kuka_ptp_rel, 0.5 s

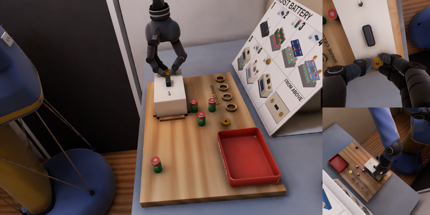R joints -26 130 20 124 -59 22 15, 596 -436 120, 0 0 -100, -67 74 0, 13, tips 0 -19 176, 15 17 178, -15 16 178. Torso joints 539. Base. Camera 287 -1038 515, 30 71 -64, 86 -50 -15

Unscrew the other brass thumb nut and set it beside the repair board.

PTP_REL {A1 1.16, A2 2.96, A3 -3.15, A4 0.16, A5 3.86, A6 0.89, A7 -52.22}
GRIP(0.0)
